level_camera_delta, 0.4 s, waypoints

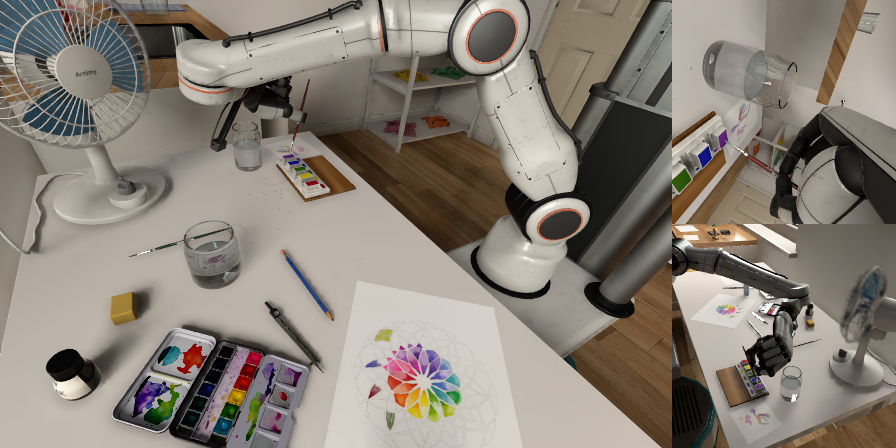R -62 304 772, 80 45 41, -50 9 86, 0, tips 24 56 155, 27 77 156, 9 64 89, -15 61 80, -31 57 75. Base. Camera 436, 4 63 77, 100 -7 0

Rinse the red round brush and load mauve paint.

R499501501500500500500t502505497i501495497r501500500l501500500 B500500500
